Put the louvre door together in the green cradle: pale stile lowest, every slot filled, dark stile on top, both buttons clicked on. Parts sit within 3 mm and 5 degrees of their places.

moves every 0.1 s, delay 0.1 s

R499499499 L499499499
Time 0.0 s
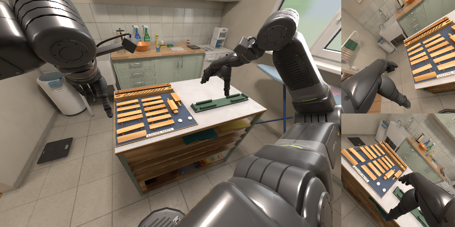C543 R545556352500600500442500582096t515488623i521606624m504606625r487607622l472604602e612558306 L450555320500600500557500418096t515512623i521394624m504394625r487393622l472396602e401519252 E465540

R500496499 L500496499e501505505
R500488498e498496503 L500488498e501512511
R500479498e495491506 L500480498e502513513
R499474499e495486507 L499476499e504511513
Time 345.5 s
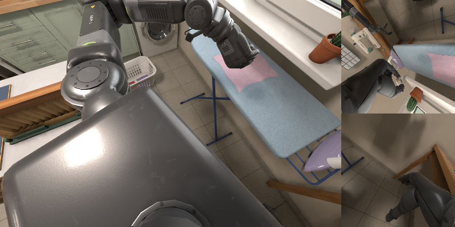C567 R604680192499600495592502538096t515488623i521606624m504606625r487607622l472604602e518609147 L564567331591527532485449585010t515471624i515437625m507455563r490458556l478458551e447548360 E550566

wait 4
L501500501
L502501501
hold
L502500501
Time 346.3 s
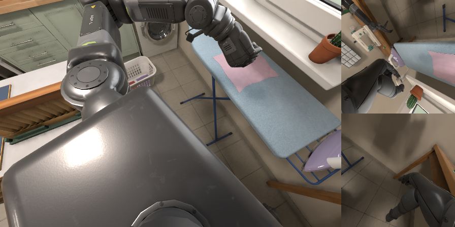C567 R604680192499600495592502538096t515488623i521606624m504606625r487607622l472604602e518610147 L565567331591526532485449585010t515471624i515437625m507455563r490458556l478458551e447548360 E550566

hold
hold
B499500501
B492501509
B480503524
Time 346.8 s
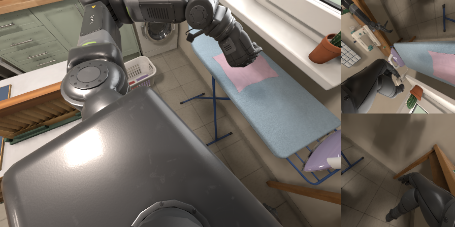C567 R603680192499600495592502538096t515488623i521606624m504606625r487607622l472604602e517609146 L565567331591526532485449585010t515471624i515437625m507455563r490458556l478458551e445548359 E550566

B466505539
B457507549
L494497497 B454507552
B457506549
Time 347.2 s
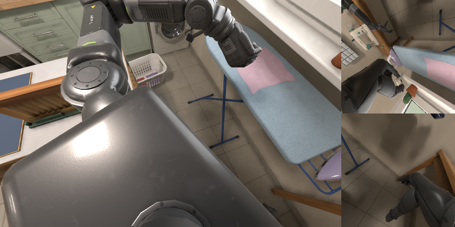C567 R603680192499600495592502538096t515488623i521606624m504606625r487607622l472604602e517609145 L564567331591526532485449585010t515471624i515437625m507455563r490458556l478458551e441548357 E550566

B467505538
B479503525
B491502511
B490504513
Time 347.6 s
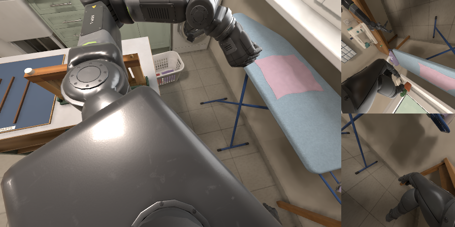C567 R605680193500600496592502538096t515488623i521606624m504606625r487607622l472604602e520610148 L566566332591526532485449585010t515471624i515437625m507455563r490458556l478458551e449548361 E550566

B479509527
B466514544
B457517553
B454518554
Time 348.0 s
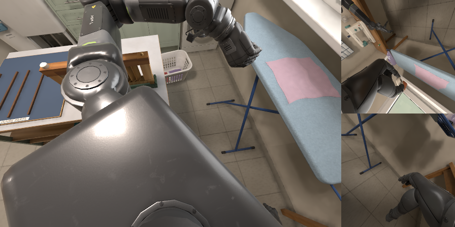C567 R602681192499600495592503538096t515488623i521606624m504606625r487607622l472604602e514609145 L564567331591527532485449585010t515471624i515437625m507455563r490458556l478458551e439548356 E550566

B460516548
B472511534
B486505518
B493504511
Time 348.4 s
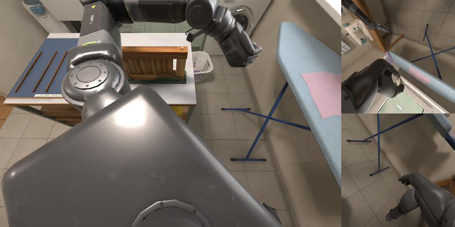C567 R606680193500600495592502538096t515488623i521606624m504606625r487607622l472604602e521610148 L566566332591526532484449585010t515471624i515437625m507455563r490458556l478458551e450548360 E550566

B486510521
B473519538
B461526551
B457528556
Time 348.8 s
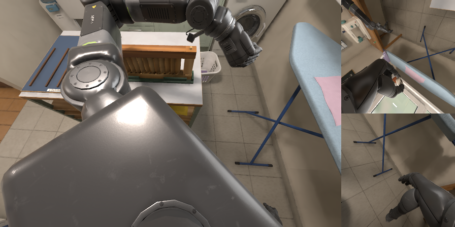C567 R602681192498600495592503539096t515488623i521606624m504606625r487607622l472604602e513609146 L564568331591527532485449585010t515471624i515437625m507455563r490458556l478458551e437548357 E550566

B460526552
B470520540
B484511523
hold
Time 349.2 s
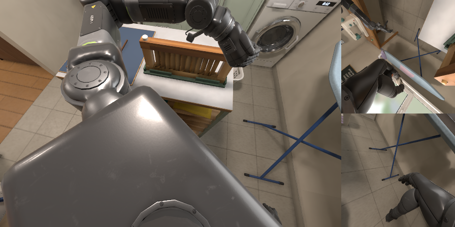C567 R606680192500600495592502538096t515488623i521606624m504606625r487607622l472604602e522610147 L566566332591526532484449585010t515471624i515437625m507455563r490458556l478458551e450548360 E550566

hold
hold
hold
hold
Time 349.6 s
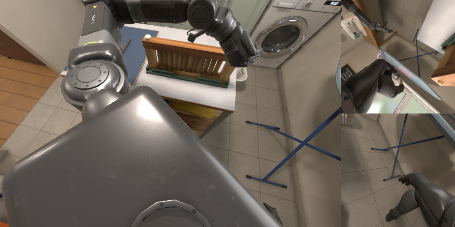C567 R603681192499600495592503538096t515488623i521606624m504606625r487607622l472604602e516609147 L565567332591527532485449585010t515471624i515437625m507455563r490458556l478458551e446548359 E550566

hold
hold
hold
hold
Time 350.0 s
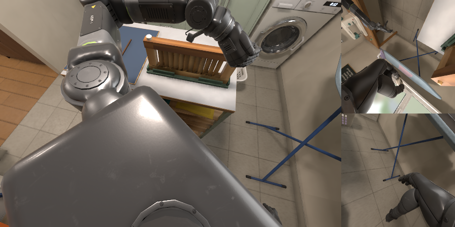C567 R604680192500600495592502538096t515488623i521606624m504606625r487607622l472604602e518610147 L565567332591526532485449585010t515471624i515437625m507455563r490458556l478458551e447548360 E550566

hold
hold
E491493
E467472
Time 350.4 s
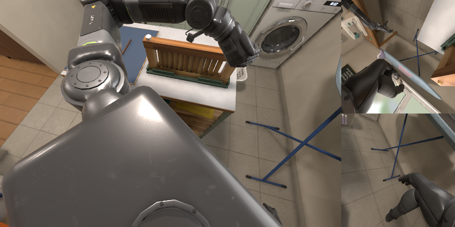C567 R604680193499600495592502539096t515488623i521606624m504606625r487607622l472604602e518609147 L565567332591526532485449585010t515471624i515437625m507455563r490458556l478458551e447548360 E550566

E436445
E410422
E402415
E415426
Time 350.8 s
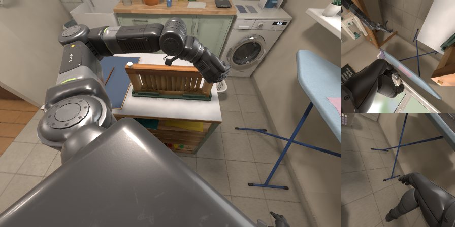C553 R611684218501600495578502562096t515488623i521606624m504606625r487607622l472604602e541614151 L536571342579526556462449577010t515471624i515437625m507455563r490458556l478458551e415552337 E534552

E445452
hold
hold
hold
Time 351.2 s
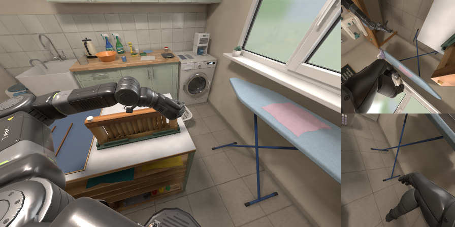C541 R611689243502600496561502579096t515488623i521606624m504606625r487607622l472604602e558618161 L508575345563526573445449566010t515471624i515437625m507455563r490458556l478458551e392556311 E520540

hold
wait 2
L500500503500498499500
L500500504499496497500
L499501507499494495500
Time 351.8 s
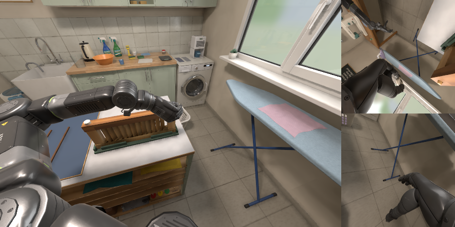C541 R611689243502600496561502579096t515488623i521606624m504606625r487607622l472604602e559618161 L507575345562526574443450565010t515471624i515437625m507455563r490458556l478458551e391557310 E520540

L498501509498492493500
L497502512498489492500
L496503514497486490500
L496504515498485489500
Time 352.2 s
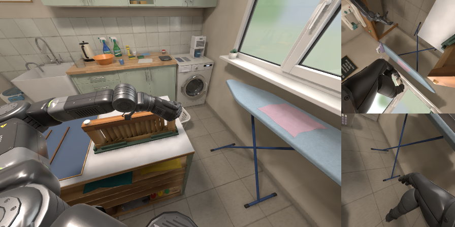C541 R611689243502600496561502579096t515488623i521606624m504606625r487607622l472604602e559618161 L506576349554522581431457558010t515471624i515437625m507455563r490458556l478458551e390559308 E520540

L496504515498485488500
L497504515497485489500
L497505515497486489500
L497506515498485489500
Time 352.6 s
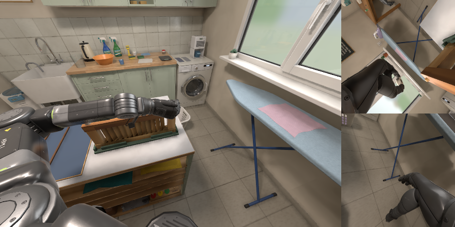C541 R611689243502600496561502579096t515488623i521606624m504606625r487607622l472604602e559618161 L504577355540518590415471543010t515471624i515437625m507455563r490458556l478458551e390565308 E520540

L497506515498485488500
L498506514498485488500
L497507514497485489500
L497509514497485489500
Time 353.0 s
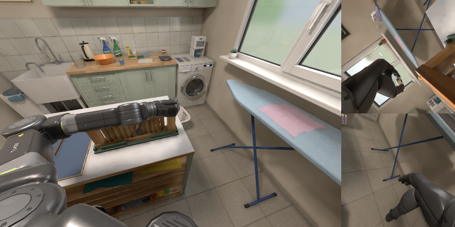C541 R611689243502600496561502579096t515488623i521606624m504606625r487607622l472604602e559618161 L502580361524516596404487526010t515471624i515437625m507455563r490458556l478458551e393574308 E520540

L497510514498486489500
L498515512499491493500
L497517511
L498512507
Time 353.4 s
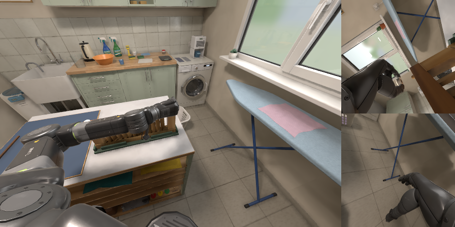C541 R611689243502600496561502579096t515488623i521606624m504606625r487607622l472604602e559618161 L500585366510517598401499511010t515471624i515437625m507455563r490458556l478458551e395583307 E520540

hold
hold
hold
L501504502
L501507503
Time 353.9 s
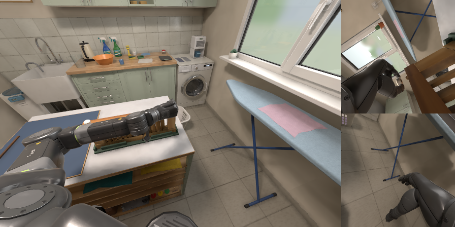C541 R611689243502600496561502579096t515488623i521606624m504606625r487607622l472604602e559618161 L499587367510517598401499511010t515471624i515437625m507455563r490458556l478458551e395583307 E520540

L501508503
L501507502
hold
hold
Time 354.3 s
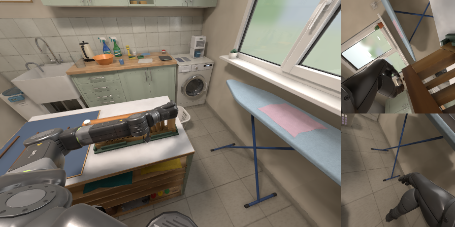C541 R611689243502600496561502579096t515488623i521606624m504606625r487607622l472604602e559618161 L500590367510517598401499511010t515471624i515437625m507455563r490458556l478458551e395585306 E520540

hold
L501501501
L501503501
L501504501
L501505501
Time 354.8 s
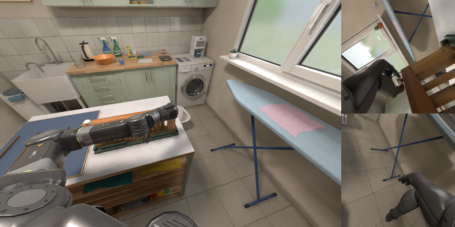C541 R611689243502600496561502579096t515488623i521606624m504606625r487607622l472604602e559618161 L500591367510517598401499511010t515471624i515437625m507455563r490458556l478458551e396585306 E520540

L500505501
L500505501
hold
hold
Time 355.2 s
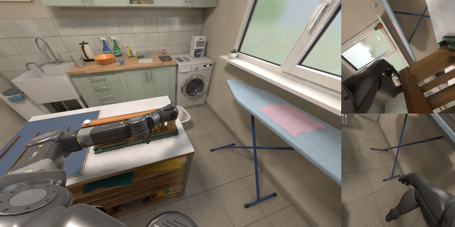C541 R611689243502600496561502579096t515488623i521606624m504606625r487607622l472604602e559618161 L500593367510517598401499511010t514471624i515437625m507455563r490458556l478458551e396586305 E520540

L501500501
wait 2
L501499501t501492498i501507498
Lt499500500i500501500
Lt500501500i500499500
L501499501t500501500i500499500
Lt500502500i500498500
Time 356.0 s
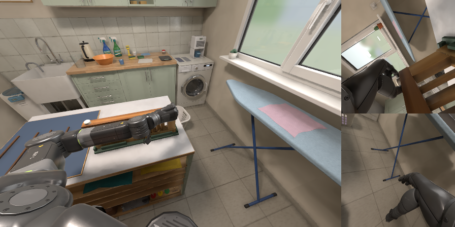C541 R611689243502600496561502579096t515488623i521606624m504606625r487607622l472604602e559618161 L500593367510517598401499511012t514473624i515435625m507455563r490458556l478458551e396586305 E520540

L501498501t500502500i500497500
L501493501497500500500t500505500i500495500m500501504r500500503l500501503
L501487501493500501500i500495500m500502507r500501504
L502486502487500501500m499501509r500502507l501502506
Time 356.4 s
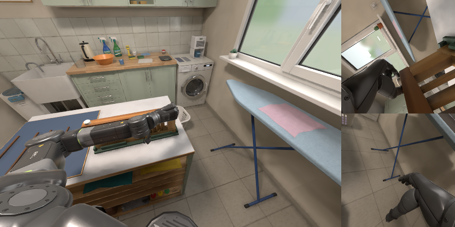C541 R611689243502600496561502579096t515488623i521606624m504606625r487607622l472604602e559618161 L500591367510519598401499511018t514476624i515431625m507456565r490458557l478459552e396584307 E520540

L503488502483500502500l500501503
L504490502481500502500t501500500m500499504r500500504l500500503
L504490502480500502500m500500502r500500502l500500502
L504491502479500502500m500500502r500500502e508477514
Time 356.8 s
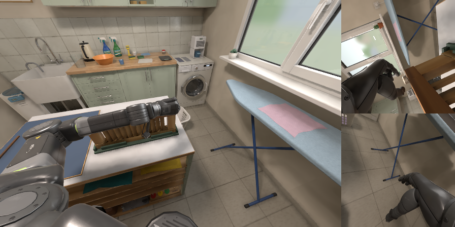C541 R611689243502600496561502579096t515488623i521606624m504606625r487607622l472604602e559618161 L501587367509541591401499511020t515478624i515428625m506457572r490459564l478460557e398575312 E520540

L504491503479500502500
L504493503480500502500r500500502l500500501
L504495502480500502500
L504496502480500502500
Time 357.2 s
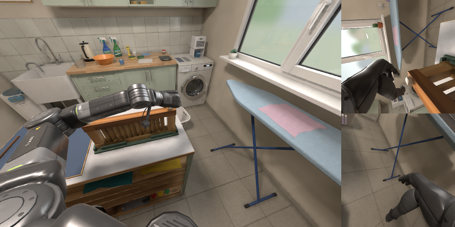C541 R611689243502600496561502579096t515488623i521606624m504606625r487607622l472604602e559618161 L502585367508564576401499511020t515478624i515428625m506457574r490460566l478460558e402568318 E520540

L504497503480500502500l501501501
L504498503480500502500
L504498503480500502500
L504498503480499502500
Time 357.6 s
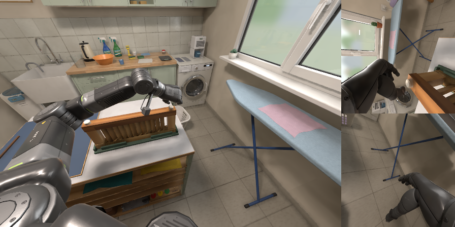C541 R611689243502600496561502579096t515488623i521606624m504606625r487607622l472604602e559618161 L503585367505583556401499511020t515478624i515428625m506457574r490460566l479461560e408565322 E520540

L504498504480499502500
L503499504480500502500
L503499504480500502500
L504499503480500502500
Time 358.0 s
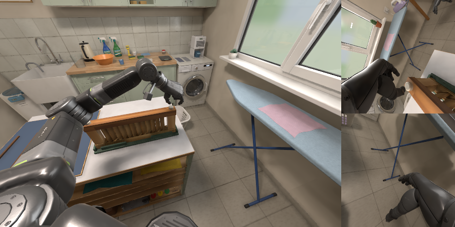C541 R611689243502600496561502579096t515488623i521606624m504606625r487607622l472604602e559618161 L504585368503595531401499511020t515478624i515428625m506457574r490460566l479461560e416564326 E520540

L504499503481500502500
L503499503484500501500
L502499502487500501500
L502499502491499501500
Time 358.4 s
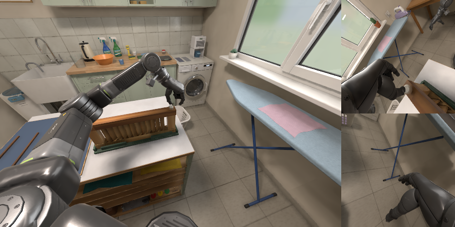C541 R610689243502600496561502579096t515488623i521606624m504606625r487607622l472604602e559618161 L505585367501600507401500511020t515478624i515428625m506457574r490460566l479461560e423563329 E520540

L501499501494500501500
hold
hold
hold
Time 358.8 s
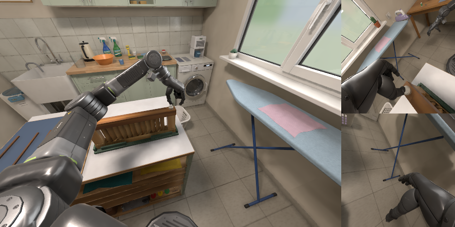C541 R610689243502600496561502579096t515488623i521606624m504606625r487607622l472604602e559618161 L506585367500600500401500511020t515478624i515428625m506457574r490460566l479461560e426562329 E520540

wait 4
L500499500t500498500i500503500
Lt500488498i501512498m500499498r500500498l500500498
Lt500496499i500504499m500499500r500500499l500499500
Lt500502500i500498500m500500501l500500501
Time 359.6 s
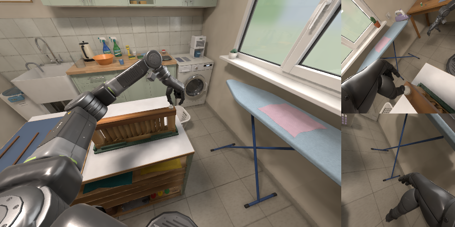C541 R610689243502600496561502579096t515488623i521606624m504606625r487607622l472604602e559618161 L506584367500600500401500511009t515471623i516436624m506456573r490460565l479461559e425562329 E520540

L500503501t500506501i499494501r500500501l500500501
L500508501500499500500e497501499
L500513501e495503498
L500515500
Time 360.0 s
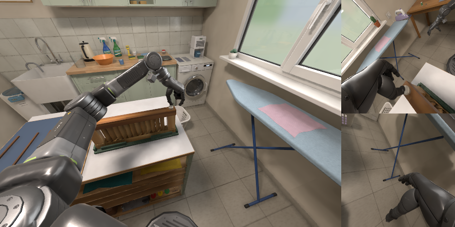C541 R610689243502600496561502579096t515488623i521606624m504606625r487607622l472604602e559618161 L506587368500600500401500510018t515476624i515430625m506457574r490460566l479461560e424563329 E520540

L500515500
L500519501
L500522501
L500525502t500499501
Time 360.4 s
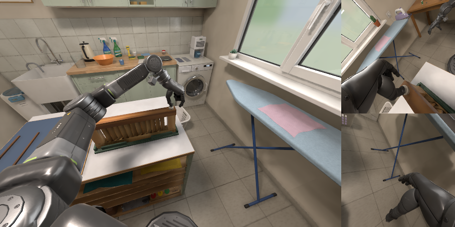C541 R611689244502600496561502579096t515488623i521606624m504606625r487607622l472604602e559618162 L506588368500600501400500510018t514477623i515430625m506457574r490460566l479461560e425564330 E520540

L500527502t501499502
hold
hold
L499517503t502499502
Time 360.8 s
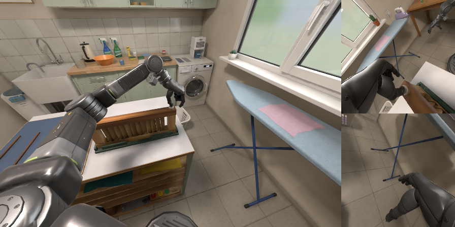C541 R611689245502600496561502579096t515488623i521606624m504606625r487607622l472604602e559618163 L506588369498600502400498510019t514477624i515430625m506457574r490460566l479461560e425563331 E520540

L498508503
L495500503
L490494502t501499501
L484495501
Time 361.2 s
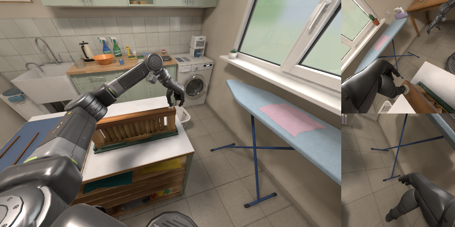C541 R610689243502600496561502579096t515488623i521606624m504606625r487607622l472604602e559618161 L504587368498600500401498510017t516475625i515430625m506457574r490460566l479461560e424563329 E520540

L483500500t500501499
L488509501t499501499
L496513501
L500509501
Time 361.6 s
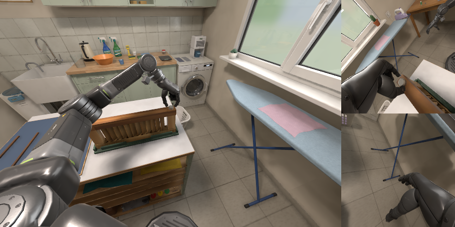C541 R611689243502600496561502579096t515488623i521606624m504606625r487607622l472604602e559618161 L500589368500600500401500510018t515476625i515430625m506457574r490460566l479461560e420565327 E520540

hold
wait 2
Lt500496500i500502500
Lt500494500i500505500
Lt500494500
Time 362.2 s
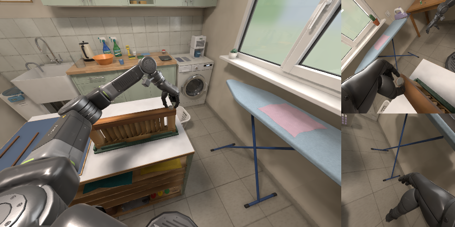C541 R611689243502600496561502579096t515488623i521606624m504606625r487607622l472604602e559618161 L500590368500600500401500510016t515475625i515431625m506457574r490460566l479461560e420565327 E520540

Lt500497500i500505500
Lt500500499i500503500
Lt500495498i500504499m500500499r500500499l500500499
Lm500500497r500500497l500500498
Lt500493499l500500497
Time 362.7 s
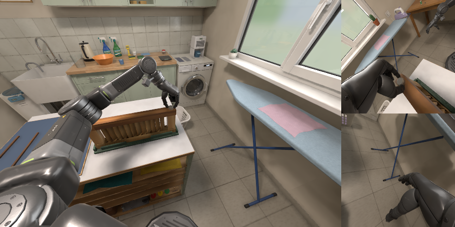C541 R610689243502600496561502579096t515488623i521606624m504606625r487607622l472604602e559618161 L500590368500600500401500510011t515472624i515435625m506457573r490460565l478461559e420565327 E520540

L500498500t500494499m500500497r500500497
L500497500l501499498
L501497501t500495499i501504499m500500498
L501497501
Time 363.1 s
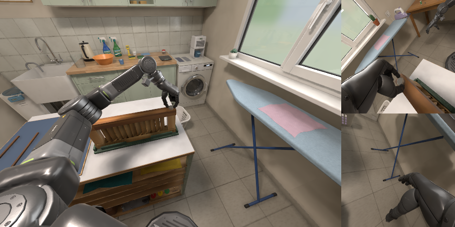C541 R611689243502600496561502579096t515488623i521606624m504606625r487607622l472604602e559618161 L500590368500600500401500510011t515471624i515435625m506457570r490460562l479460556e420565327 E520540

hold
Lr500499499
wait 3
Lt500498500i500501500
Lt500499500
Lt500501500i500499500
Lt500501500
Lt500502500i500498500
Lt500503500i500497500
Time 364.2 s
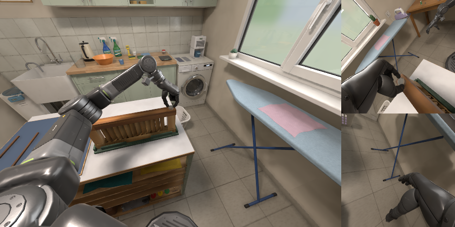C541 R611689243502600496561502579096t515488623i521606624m504606625r487607622l472604602e559618161 L500589368500600500401500510010t515471624i516436625m506457569r490459561l479460556e420565327 E520540

Lt500507500i500493500m500500501r500500501l500500501
Lt500513500i499488500m500500502r500500502l500500502
Lt500514500i499486500r500501503
Lm500500503r500501503l500500502
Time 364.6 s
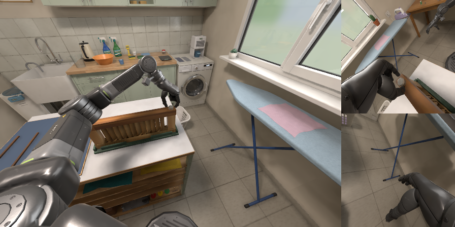C541 R610689243502600496561502579096t515488623i521606624m504606625r487607622l472604602e559618161 L500589368500600500401500510027t515483624i515424625m506457571r491459563l479460557e420565327 E520540

Lm500500503
Ll500501501
hold
Ll500501501
Li500499500r499500501
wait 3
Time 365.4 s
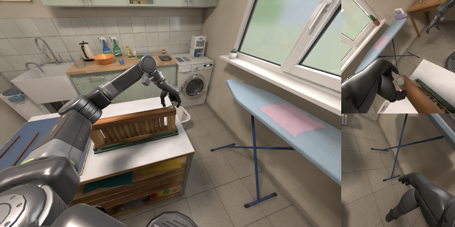C541 R610689243502600496561502579096t515488623i521606624m504606625r487607622l472604602e559618161 L500589368500600500401500510035t515488624i515418625m506457574r490460566l478461560e420565327 E520540

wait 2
L500498500
L500491500
L498482500
L490473499e495484500
L481467498
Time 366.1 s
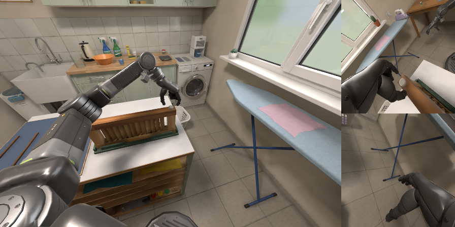C541 R610689243502600496561502579096t515488623i521606624m504606625r487607622l472604602e559618161 L498583368500600500401500510035t515488624i515418625m506457574r490460566l478461560e420562327 E520540

L470466497
L465468496
L464471496
L466473496
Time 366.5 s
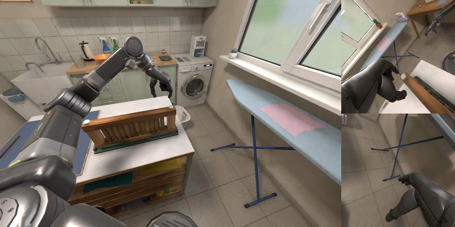C541 R611689243502600496561502579096t515488623i521606624m504606625r487607622l472604602e559618161 L486571366500600500401500510035t515488624i515418625m506457574r490460566l478461560e413556325 E520540

L474479497
L483486499
L492493500
hold
